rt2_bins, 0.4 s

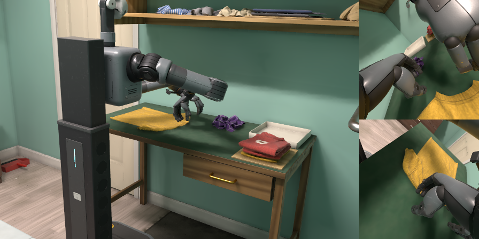R 457 -154 72, 0 -25 -97, 4 97 -25, 37, tips 16 20 124, 26 73 125, 6 74 125, -15 74 121. L 597 -142 72, 5 -25 -97, -16 95 -25, 35, tips 17 -21 124, 26 -73 124, 6 -73 124, -15 -73 121. Base. Camera -1133 -1156 637, 80 52 -29, 55 -84 3

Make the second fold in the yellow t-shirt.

0 122 137 138 138 126 101 150 128 128 128 128 128 128 128 128 128 128 128 128 115 176 142 137 132 159 156 128 128 128 128 128 128 128 128 128 128 128 128 128 128 128
